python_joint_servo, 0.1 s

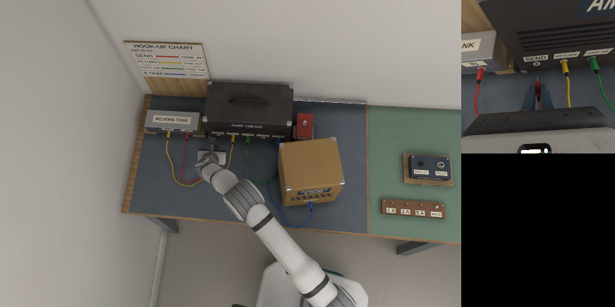R joints -55 67 77 98 -28 119, 570 538 59, 65 11 -75, 15 -99 -1, 11. Torso joints 596. Base. Camera 40 177 1609, 31 18 -93, 26 -96 -10
arm.servo_j([-0.953, 1.170, 1.347, 1.706, -0.489, 2.083])
arm.gripper.move(0.011)
torso.move(0.596)
base.move(0.000, 0.000, 0.000)

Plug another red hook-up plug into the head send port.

arm.servo_j([-0.947, 1.178, 1.329, 1.722, -0.487, 2.059])
arm.gripper.move(0.000)
